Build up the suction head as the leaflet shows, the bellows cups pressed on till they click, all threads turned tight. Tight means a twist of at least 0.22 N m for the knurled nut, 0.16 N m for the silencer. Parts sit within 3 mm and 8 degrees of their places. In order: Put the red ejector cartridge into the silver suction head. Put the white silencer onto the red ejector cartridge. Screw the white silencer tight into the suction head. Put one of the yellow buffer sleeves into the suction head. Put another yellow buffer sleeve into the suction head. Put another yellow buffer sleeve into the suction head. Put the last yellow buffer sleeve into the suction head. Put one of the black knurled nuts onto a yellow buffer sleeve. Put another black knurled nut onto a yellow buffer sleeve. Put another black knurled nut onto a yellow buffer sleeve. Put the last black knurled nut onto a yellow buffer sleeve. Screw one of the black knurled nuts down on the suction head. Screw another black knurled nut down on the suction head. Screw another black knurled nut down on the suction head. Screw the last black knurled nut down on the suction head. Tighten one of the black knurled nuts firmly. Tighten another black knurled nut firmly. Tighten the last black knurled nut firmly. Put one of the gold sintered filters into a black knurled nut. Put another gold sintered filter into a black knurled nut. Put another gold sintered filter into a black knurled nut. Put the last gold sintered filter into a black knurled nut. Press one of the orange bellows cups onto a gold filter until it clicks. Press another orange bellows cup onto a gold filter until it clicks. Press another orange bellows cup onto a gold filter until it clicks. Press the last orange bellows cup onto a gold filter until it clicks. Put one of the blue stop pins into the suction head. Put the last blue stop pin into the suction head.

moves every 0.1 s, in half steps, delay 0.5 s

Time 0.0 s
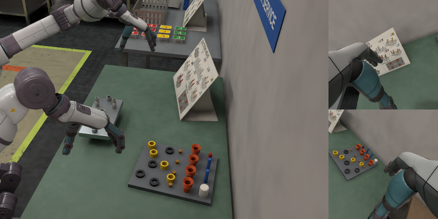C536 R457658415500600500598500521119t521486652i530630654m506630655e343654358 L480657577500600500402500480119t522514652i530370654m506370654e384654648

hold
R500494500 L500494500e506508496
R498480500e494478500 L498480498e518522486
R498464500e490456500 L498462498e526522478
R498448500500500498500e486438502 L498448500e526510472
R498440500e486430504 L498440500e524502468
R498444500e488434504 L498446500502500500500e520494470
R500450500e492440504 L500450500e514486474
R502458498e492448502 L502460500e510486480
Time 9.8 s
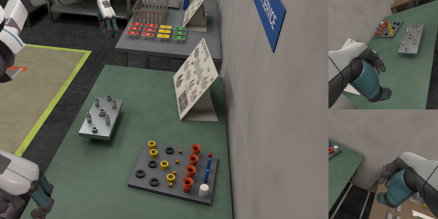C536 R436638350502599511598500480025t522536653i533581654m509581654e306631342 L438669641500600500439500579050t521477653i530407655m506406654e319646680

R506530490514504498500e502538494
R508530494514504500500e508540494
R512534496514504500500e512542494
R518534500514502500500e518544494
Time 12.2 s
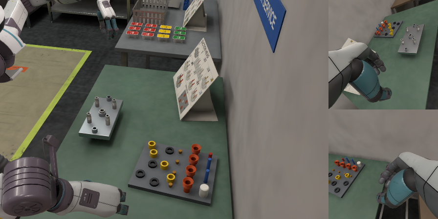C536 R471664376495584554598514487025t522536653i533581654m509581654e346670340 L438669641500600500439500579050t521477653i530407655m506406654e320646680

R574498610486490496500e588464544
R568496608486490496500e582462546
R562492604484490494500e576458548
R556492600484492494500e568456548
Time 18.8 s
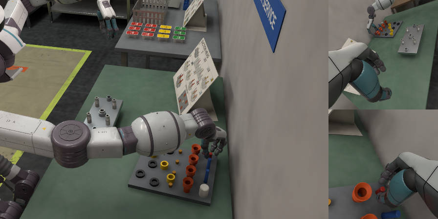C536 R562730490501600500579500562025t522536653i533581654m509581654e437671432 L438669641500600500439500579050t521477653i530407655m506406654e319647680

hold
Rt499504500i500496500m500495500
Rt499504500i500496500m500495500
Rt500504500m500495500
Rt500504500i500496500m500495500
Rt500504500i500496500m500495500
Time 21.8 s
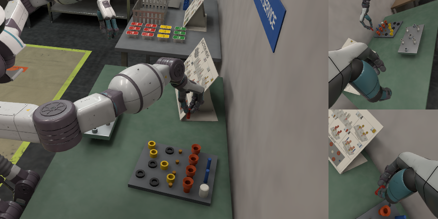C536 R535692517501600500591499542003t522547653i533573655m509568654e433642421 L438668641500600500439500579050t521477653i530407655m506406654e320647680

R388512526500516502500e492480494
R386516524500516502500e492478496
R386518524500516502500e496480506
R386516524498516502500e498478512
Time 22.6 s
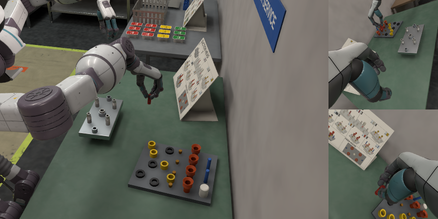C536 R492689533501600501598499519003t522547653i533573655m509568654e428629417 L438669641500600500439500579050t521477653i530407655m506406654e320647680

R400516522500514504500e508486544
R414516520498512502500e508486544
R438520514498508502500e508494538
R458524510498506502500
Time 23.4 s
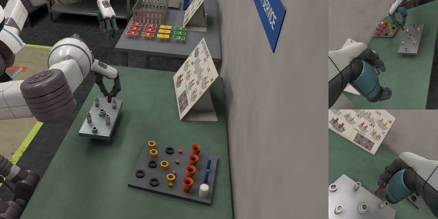C536 R448695541501600501600499499003t522547653i533573655m509568654e429621427 L438669641500600500439500579050t521477653i530407655m506406654e320646680

R500518500i499492497m500497499
hold
R500502500
hold
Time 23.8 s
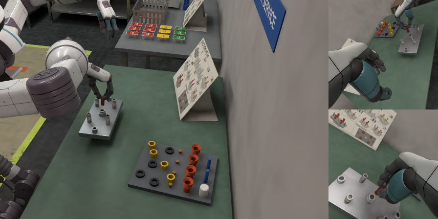C536 R442702543501600500600499496003t522547653i533573655m509568654e431625432 L438669641500600500439500579050t521477653i530407655m506406654e319646680

hold
R498504500
R494508500
R494514500
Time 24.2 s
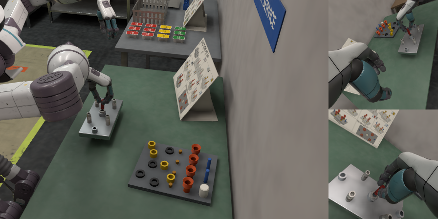C536 R442705543501600500600499496003t522547653i534573655m509568654e432626432 L438669641500600500439500579050t521477653i530407655m506406654e319646680

R498514500e502504502
R502514500e500500504
R502512502
hold
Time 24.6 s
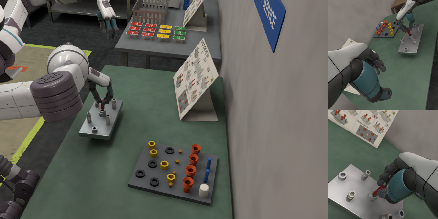C536 R442706543501600500600499496003t522547653i534573654m509568654e432626432 L438669641500600500439500579050t521477653i530407655m506406654e319646680

R500502500
hold
hold
hold
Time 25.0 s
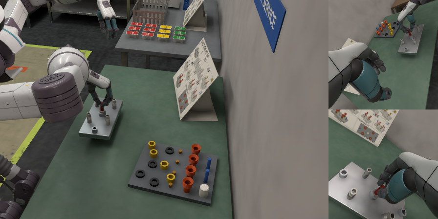C536 R441709543501600500600499496003t522547653i534573654m509568654e432627433 L438669641500600500439500579050t521477653i530407655m506406654e319646680

R500508500
R500518500
R500524500
R500524500
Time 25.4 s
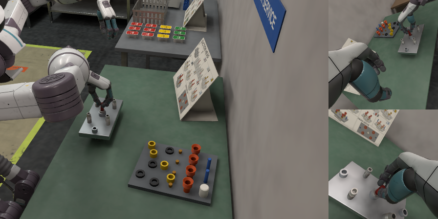C536 R441709543501600500600499496003t522547653i534573654m509568654e432628433 L438669641500600500439500579050t521477653i530407655m506406654e320647680

R500520500
R500516500
R502510500
hold
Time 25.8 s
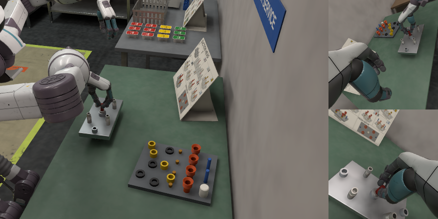C536 R441711543501600500600499496003t522547653i534573654m509568654e433629433 L438669641500600500439500579050t521477653i530407655m506406654e320647680

hold
R502506500t500505499i499496499m500499500
R502504500t500501500i500500501m500500501
Rt500499500i500501500m500501500
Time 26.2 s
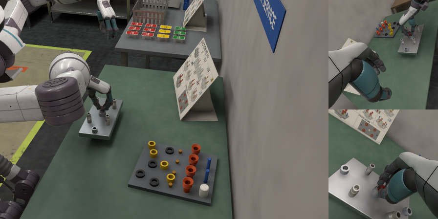C536 R441715543501600500600499496003t522547653i534572654m509568654e434631434 L438668641500600500439500579050t521477653i530407655m506406654e320647680

hold
Rt500500499i500501499m500502499
R500500500t500500499i500502500m500502500
R500486500t500495500i500506500m500507501
R502470500t500490500i500510500m500514501e494480494
R510450492t500487500i500511500m500516500e486464484
R524442478500498500500t500488500i500511500m500513500
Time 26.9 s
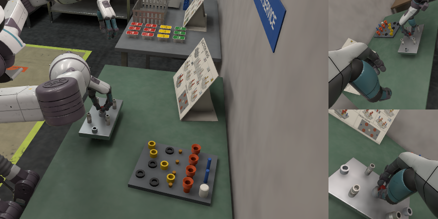C536 R441715543501600500600499496006t521544653i534574654m509569654e434631434 L438669641500600500439500579050t521477653i530407655m506406654e320647680

R548454454500492500500t500489500i500511500m500510500
R570476434500488502500i500507500
R582492422500486502500i500503500e468510398
R586496420500486500500i500499500e466512404
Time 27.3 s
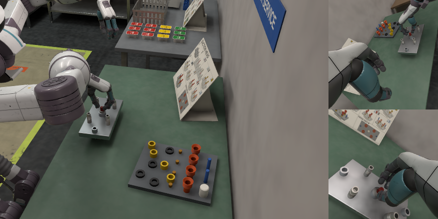C536 R441711543501600500600499496021t521538653i534581654m509578654e433630433 L438669641500600500439500579050t521477653i530407655m506406654e320647680

R584494422500486498500e464514408
R582494424500488500500e466520418
R582494424502488500500e464520422
R584494422502488500500e466518434
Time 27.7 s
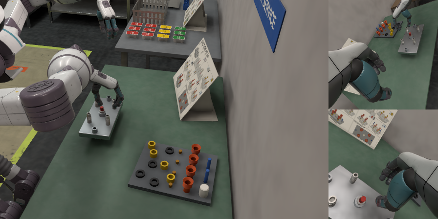C536 R452704533500600499600500502045t521526653i534593654m509591654e429626421 L438669641500600500439500579050t521477653i530407655m506406654e319647680

R582496422500488500500e468520438
R582498422500486498500e470524444
R582502424500486498500e474522454
R582504422502488500500e476520460
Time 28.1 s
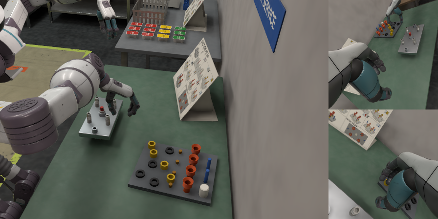C536 R471702516500600499599500513046t521525653i534591654m509591654e420630400 L438669641500600500439500579050t521477653i530407655m506406654e319647680

R582508422502488500500e480522466
R584510422500486498500e484524472
R584512424500486498500e490524480
R582514424500488500500
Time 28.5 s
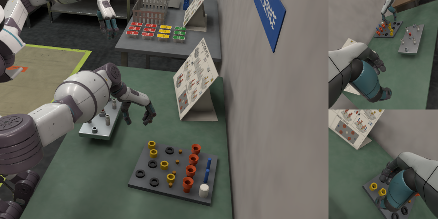C536 R486702502500600499598500521046t521525653i534591654m509591654e416633391 L438669641500600500439500579050t521477653i530407655m506406654e319646680

R582516424500488500500
R580522424500488498500
R580522424502486498500e508534500
R582520424502486498500e508530504
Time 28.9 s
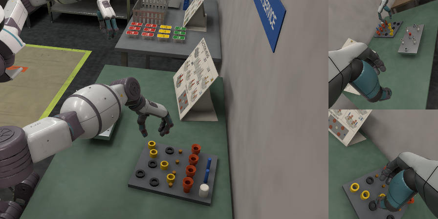C536 R503704486500600499595500530046t521525653i534591654m509591654e412637384 L438669641500600500439500579050t521477653i530407655m506406654e319646680

R582522426500488498500e514532512
R582522426500488498500e518536518
R580524426500488500500
R578522428500488500500
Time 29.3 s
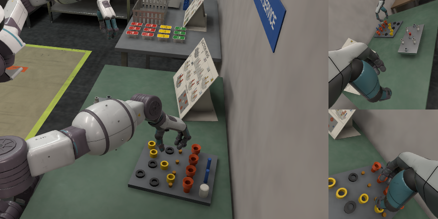C536 R519707471500600500592500539046t521525653i534591654m509591654e412644382 L438669641500600500439500579050t521477653i530407655m506406654e319646680

R568528438498488498500
R554534450498490498500
R534536470
R516532486
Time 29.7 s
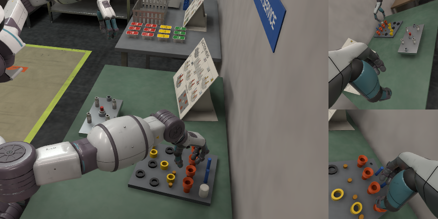C536 R536712456500600500588500547046t521525653i534591654m509591654e415651384 L438669641500600500439500579050t521477653i530407655m506406654e319646680

R504520496e498504500
hold
hold
hold
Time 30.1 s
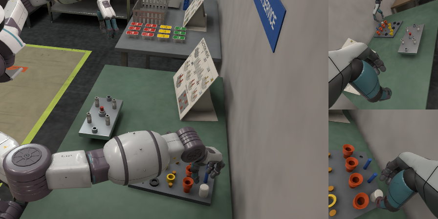C536 R549718444499600501584500554046t521525653i534591654m509591654e420659392 L438669641500600500439500579050t521477653i530407655m506406654e319646680

hold
R500512500
R500522500500498500500
R500534500
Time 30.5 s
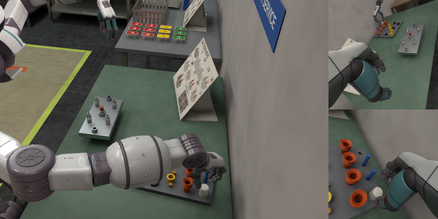C536 R550721443500600500584500554046t521525653i534591654m509591654e421661393 L438669641500600500439500579050t521477653i530407655m506406654e320647680

R500536500
R500534500
R500524500
hold
hold
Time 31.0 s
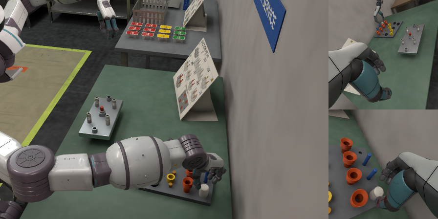C536 R550723443500600500584500554046t521525653i534591654m509591654e421662393 L438669641500600500439500579050t521477653i530407655m506406654e320647680

R500500500
hold
hold
Rt500503500i500497500m500497500
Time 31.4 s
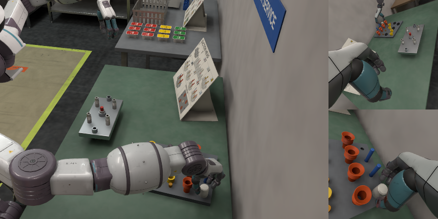C536 R550730443500600500584500555046t521525653i534591654m509591654e422666394 L438669641500600500439500579050t521477653i530407655m506406654e320647680

Rt500504500i500496500m500496500
Ri500496500m500496500
R500500498t500503500i500496500m500496500
Rt500503500i500496500m500496500
Ri500496500m500496500
Rt500503500i500496500m500496500
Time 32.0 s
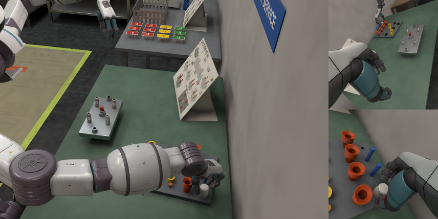C536 R550730443500600500584500555043t521526653i534590654m509590654e422666394 L438669641500600500439500579050t521477653i530407655m506406654e320647680

Rt500503500i500496500m500496500
Ri500496500m500496500
Rt500498500i500496500m500496500
Rt500504499i499499499m500498499
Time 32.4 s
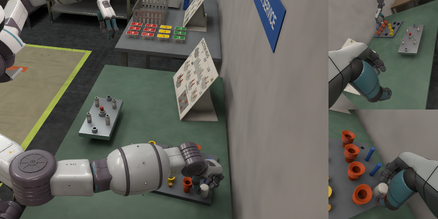C536 R550730443500600500584500555034t521530653i534585654m509585654e422666394 L438669641500600500439500579050t521477653i530407655m506406654e320647680

Rt501516496i499494498m500494497
Rt503528493i498491497m499491496
R500498500t503528491i498488496m499489495
R500484502i498487496m499487495
R498464502t502526492i498485496e502476498
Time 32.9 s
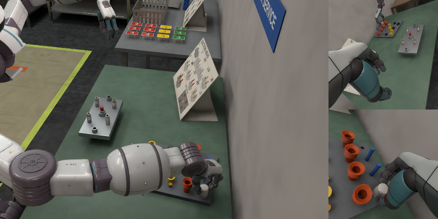C536 R550730443500600500584500555029t521531653i534580654m509580654e422666394 L438669641500600500439500579050t521477653i530407655m506406654e320647680

R496436504e496462494
R490416506e494456490
R480400516e490448486
R470398528e484444482
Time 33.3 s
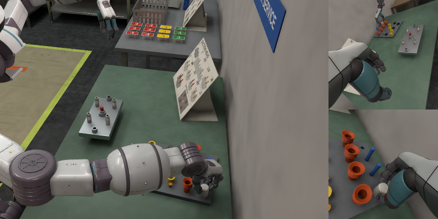C536 R550730443500600500584500555024t522535652i533580654m508580654e422666394 L438669641500600500439500579050t521477653i530407655m506406654e320647680

R456402542e478444476
R440420556e474450472
R428438566500498502500e474456472
R422456574502494502500e476466472
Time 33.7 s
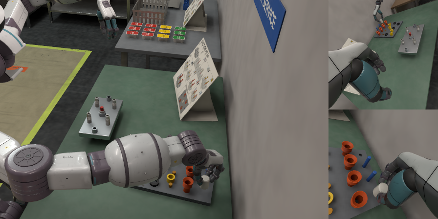C536 R548717444500600500584500555024t521535653i534580654m508579654e421660392 L438669641500600500439500579050t521477653i530407655m506406654e320647680

R416478576502492502500e478478476
R414492578500494502500e480478480
R414498580500496502500e482478484
R414500582500496502500e488484490
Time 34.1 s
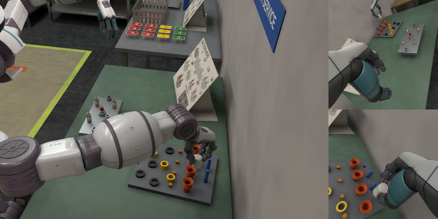C536 R539698453501600500584500554024t521535653i534580654m508579654e417649388 L438669641500600500439500579050t521477653i530407655m506406654e320647680

R414502582502496502500e492486494
R414500582502494502500e494482498
R414500582
R414502582500496500500
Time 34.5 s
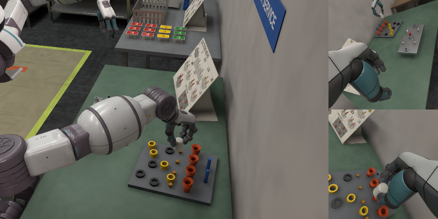C536 R522694469501600499582500558024t521535653i534580654m508579654e412643382 L438669641500600500439500579050t521477653i530407655m506406654e319647680

R414500582500496500500e506480514
R414500580500496502500e508480516
R414500582500496502500e512478522
R414500582500496502500e516482526
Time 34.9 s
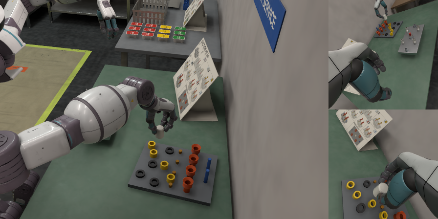C536 R504694485500600500580500560024t521535653i534580654m508579654e410639381 L438669641500600500439500579050t521477653i530407655m506406654e319646680

R414502580500494502500e518482530
R414500580e520482534
R414500580502496500500e522482540
R414500582502496500500e526482548
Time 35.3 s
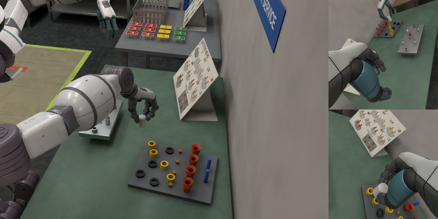C536 R484694503501600500578500562024t521535653i534580654m508579654e411634384 L438669641500600500439500579050t521477653i530407655m506406654e320647680

R414500582500496500500e528478554
R416500580500496502500e528476558
R424502572500496502500
R436502560500496500500
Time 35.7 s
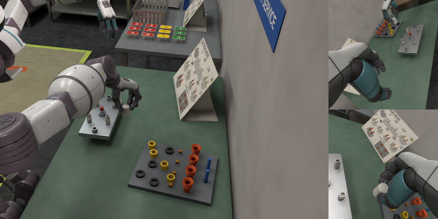C536 R467694519500600500576500564024t521535653i534580654m508579654e415630391 L438669641500600500439500579050t521477653i530407655m506406654e320647680

R450508546500496500500
R464514532
R480526518
R488534510e510512514
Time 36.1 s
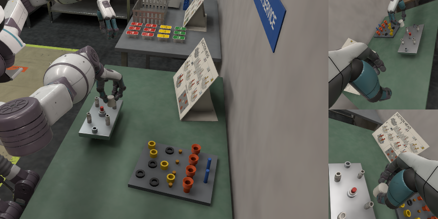C536 R451694533500600500575500566024t521535653i534580654m508579654e419627399 L438669641500600500439500579050t521477653i530407655m506406654e320647680

R496538504e508514508
R500534502
R500522500
hold
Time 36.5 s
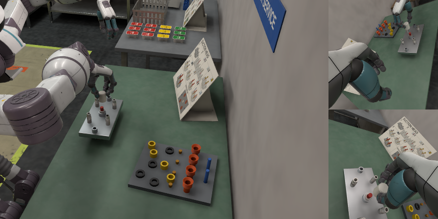C536 R442696542500600500574500568024t521535653i534580654m508579654e423626408 L438669641500600500439500579050t521477653i530407655m506406654e320647680

hold
hold
R500504500
R502512498
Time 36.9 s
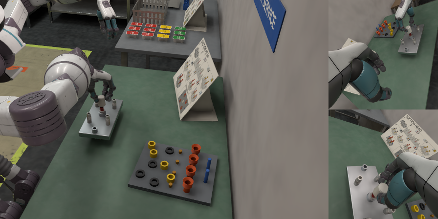C536 R441703543500600500574500568024t521535653i534580654m508579654e426629410 L438669641500600500439500579050t521477653i530407655m506406654e319646680

R502518498
R500520500
R500522500
R500522500
R500520500
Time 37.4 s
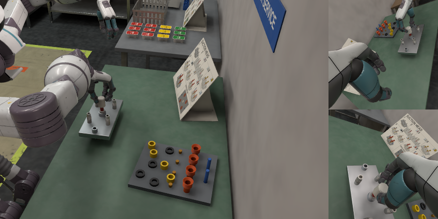C536 R441704543500600500574500568024t521535653i534580654m508579654e426630410 L438669641500600500439500579050t521477653i530407655m506406654e319646680

R500518500
hold
R500506500
hold
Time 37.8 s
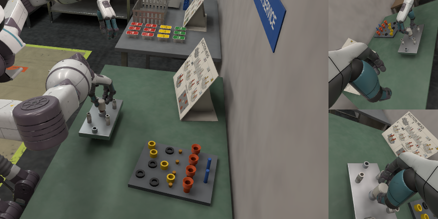C536 R441708543500600500574500568024t521535653i534580654m508579654e427632410 L438669641500600500439500579050t521477653i530407655m506406654e319646680

hold
R500506500500534500500e510492528
R500506500500570500500e520482560
R500506502500590500500
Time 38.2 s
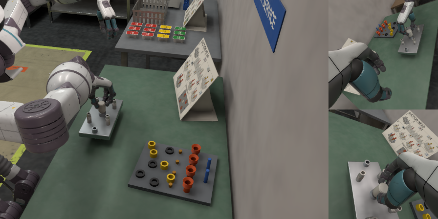C536 R441710543500600500574500568024t521535653i534579654m508579654e427635410 L438668641500600500439500579050t521477653i530407655m506406654e319646680

R500506502500590500500e526482598
R500506500498590498500
R498506500498590498500e522486610
R498506500498592500500
R498504502498592500500e508470608
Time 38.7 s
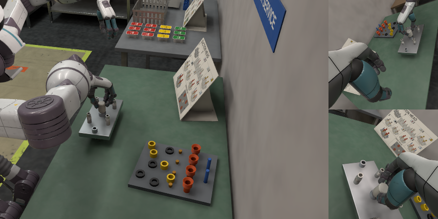C536 R441710543500600501587500550024t521535653i534579654m508579654e429633415 L438668641500600500439500579050t521477653i530407655m506406654e319646680

R500504500496590500500e496446608
R498504500496584500500
R498504500496556500500e508516550
R500504500498524500500
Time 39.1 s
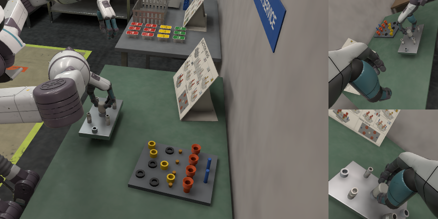C536 R441710543500600502599500490024t520535653i534579654m508579654e434631434 L438669641500600500439500579050t521477653i530407655m506406654e320647680

hold
hold
hold
Rt502514497i499493498m500494498
